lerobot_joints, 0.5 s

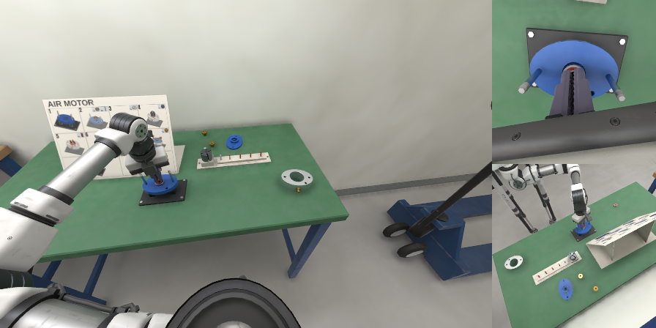R joints -78 92 81 103 91 92 -42, 716 225 82, 13 4 -99, 28 -96 0, 3. Torso joints 599. Camera 252 -13 545, 72 -12 -69, -16 -99 0
{"j1.pos": -77.5, "j2.pos": 92.4, "j3.pos": 81.1, "j4.pos": 103.5, "j5.pos": 91.0, "j6.pos": 92.2, "j7.pos": -42.0, "grip.pos": 3, "t1.pos": 599.0}

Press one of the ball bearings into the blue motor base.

{"j1.pos": -73.9, "j2.pos": 93.3, "j3.pos": 81.9, "j4.pos": 97.0, "j5.pos": 86.0, "j6.pos": 97.2, "j7.pos": -39.6, "grip.pos": 6, "t1.pos": 599.0}
